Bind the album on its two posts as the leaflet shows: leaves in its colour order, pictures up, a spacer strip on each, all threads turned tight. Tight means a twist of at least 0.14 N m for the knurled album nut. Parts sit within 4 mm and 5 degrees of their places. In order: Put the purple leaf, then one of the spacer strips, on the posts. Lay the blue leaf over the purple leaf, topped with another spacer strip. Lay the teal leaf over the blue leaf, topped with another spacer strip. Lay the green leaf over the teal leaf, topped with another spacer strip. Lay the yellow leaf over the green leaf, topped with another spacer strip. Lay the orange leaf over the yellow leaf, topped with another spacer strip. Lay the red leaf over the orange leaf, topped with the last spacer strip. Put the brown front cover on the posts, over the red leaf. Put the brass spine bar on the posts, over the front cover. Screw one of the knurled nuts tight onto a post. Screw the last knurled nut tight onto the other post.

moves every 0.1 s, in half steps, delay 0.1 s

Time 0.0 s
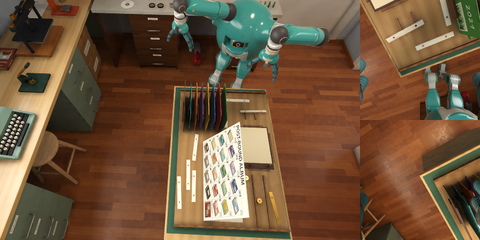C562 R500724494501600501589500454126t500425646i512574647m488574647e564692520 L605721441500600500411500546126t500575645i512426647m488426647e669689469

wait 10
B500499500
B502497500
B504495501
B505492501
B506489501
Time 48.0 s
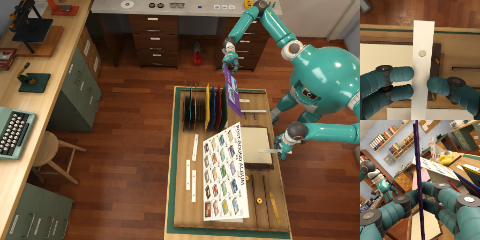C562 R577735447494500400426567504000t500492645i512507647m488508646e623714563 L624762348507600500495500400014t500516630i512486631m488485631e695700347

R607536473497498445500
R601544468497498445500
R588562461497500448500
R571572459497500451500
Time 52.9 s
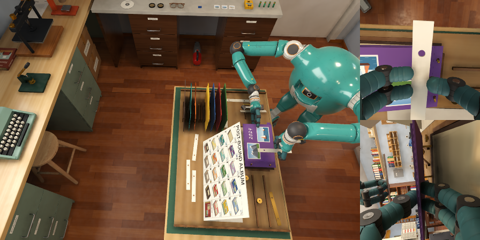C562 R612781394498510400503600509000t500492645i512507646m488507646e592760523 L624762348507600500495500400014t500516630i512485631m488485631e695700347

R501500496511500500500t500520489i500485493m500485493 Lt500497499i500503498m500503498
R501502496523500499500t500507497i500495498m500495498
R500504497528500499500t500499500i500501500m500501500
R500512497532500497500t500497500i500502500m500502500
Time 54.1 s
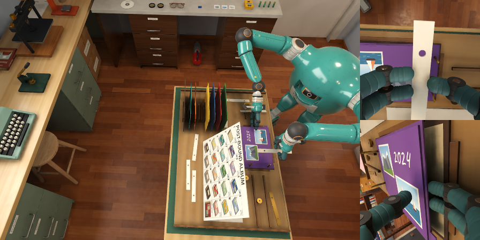C562 R613790398499563422505578563021t500481645i512518647m488520646e592715505 L624762348507600500495500400014t500516630i512486630m488486630e695700347

R502488527507500498500m500498501
R503482532500500500500
R501470540489500500500
R502458545477500501500m500498500
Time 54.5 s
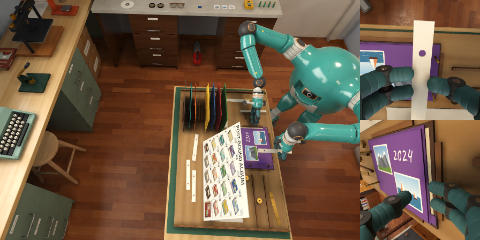C562 R613786404499565424505576565021t500481645i512518647m488519647e594712513 L624762348507600500495500400014t500516630i512486630m488486630e695700347

R502458542473500500500
R501462537475500501500
R501478523
R500492508
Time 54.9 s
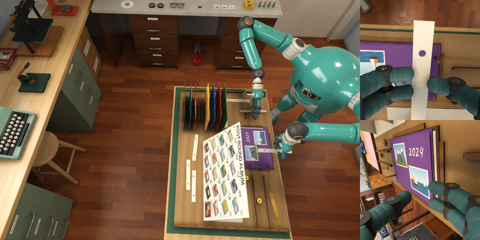C562 R613777413499551414505586551020t500481645i512518647m488518647e596718530 L624762348507600500495500400014t500516630i512486630m488486630e695700347

hold
hold
L496506499
L493516496
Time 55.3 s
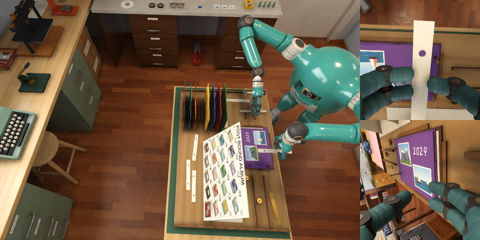C562 R613777413499551414504586551020t500481645i512518647m488518647e596718530 L624762348507600500495500400014t500516630i512486630m488486630e694700347

L490526493500498503500
L486534492
L481542491500500503500
L476550488500500506500t500496497i500502499m500502499
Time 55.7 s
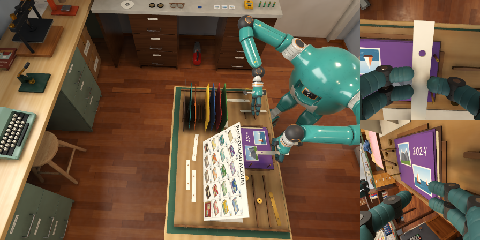C562 R613777413499551414505586551020t500481645i512518647m488518647e596718530 L621768347505600500496500400014t500516630i512486630m488486630e692704346

L476552488500498506500
L477552487500498506500e479522502
L480544489e482518505
L483534492499500504500e489518500
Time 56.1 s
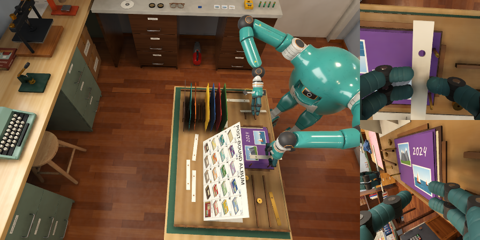C562 R613777413499551414505586551020t500481645i512518647m488518647e596718530 L616780344502600500497500400014t500516630i512485631m488485631e688709346

L488526495
L493518496
L496510499
L499504499
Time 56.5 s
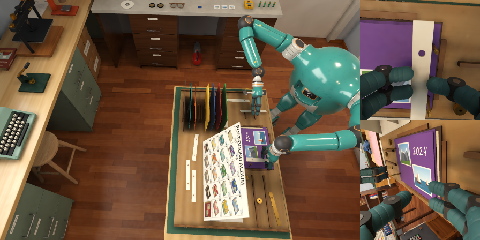C562 R613777413499551414505586551020t500481645i512518647m488518647e596718530 L614785343501600500497500400014t500516630i512485631m488485631e687712346

hold
hold
L500500492501500501500
L499502483
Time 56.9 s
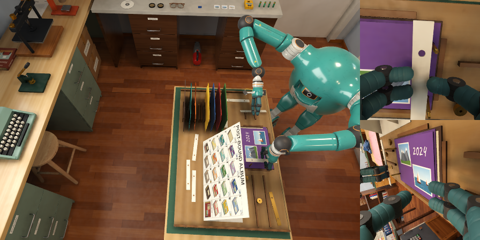C562 R613777413499551414505586551020t500481645i512518647m488518647e596718530 L614785342500600500497500400014t500516630i512485631m488485631e687712346

L499504480
L499504483
L500506489
L500510494
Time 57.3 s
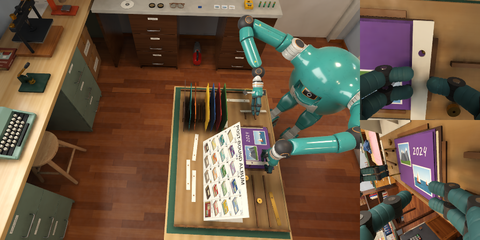C562 R613777413499551414505586551020t500481645i512518647m488518647e596718530 L614786339500600500497500400014t500516630i512485631m488485631e687714345

L499512499
L500510500
L500506500
hold
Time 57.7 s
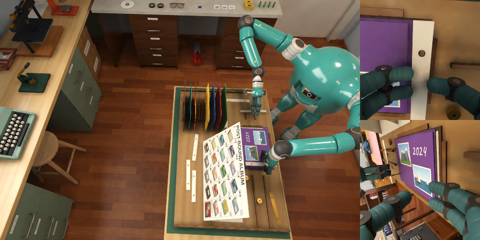C562 R613777413499551414505586551020t500481645i512518647m488518647e596718530 L614788339500600500497500400014t500516630i512485631m488485631e686715345

hold
hold
L501504501
L501510501
L501516499
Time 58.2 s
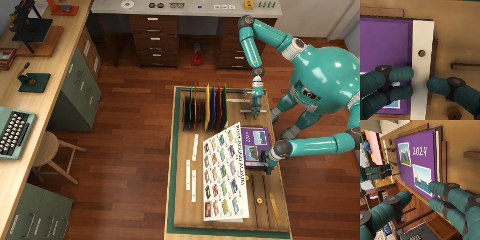C562 R613777413499551414505586551020t500481645i512518647m488518647e596718530 L614789339500600500497500400014t500516629i512485631m488485631e686715345

L500522500
L500528500
L500532500
L500528500
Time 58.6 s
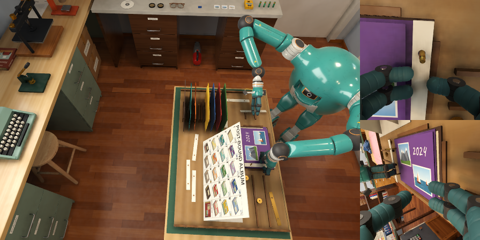C562 R613777413499551414505586551020t500481645i512518647m488518647e596718530 L614795339500600500497500400014t500516629i512485631m488485631e686718345

L500522500t500497499
L500512500t500499500i500501500m500501500
Lt500501500i500499500m500499500
Lt500502500i500497500m500497500
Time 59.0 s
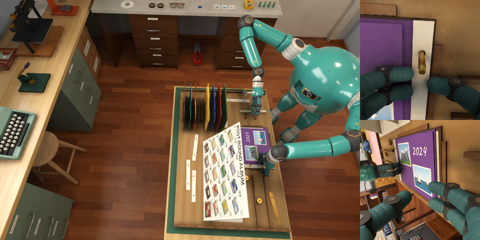C562 R613777413499551414505586551020t500481645i512518647m488518647e596718530 L614797339500600500497500400014t500516630i512485631m488485631e685719344

Lt500503500
hold
Li500498500
hold
Lm500499500
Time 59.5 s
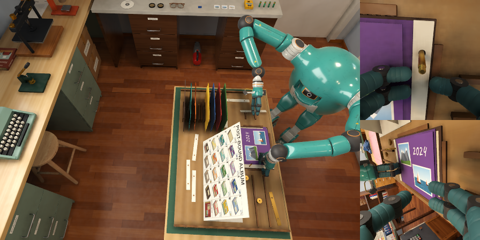C562 R613777413499551414505586551020t500481645i512518647m488518647e596718530 L614797339500600500497500400020t500519630i512482630m488482630e685719344

Li500498501
Lm500498501
Lm500499501
hold
R499500501497500503500t500504500i500495500m500495500
R490500507495496517500t500505500i500494500m500494500
R481500518494492533500t500505500
R471498528490486548500t500503499i500496499m500497499
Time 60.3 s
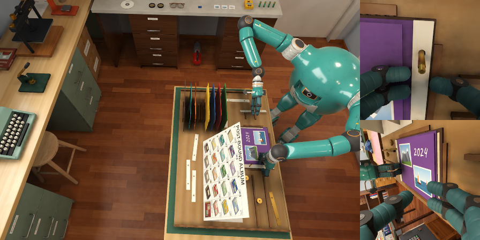C562 R612777414496548413496587549013t500485645i512514647m488514647e597720533 L614797338500600500497500400020t500519630i512482630m488482631e685719344

R464498532487484559500t500510496i500492497m500492497
R462498533484484564500t500501500i500499500m500499500
R462498533485484566500
R462498533485484563500 Lm500499500
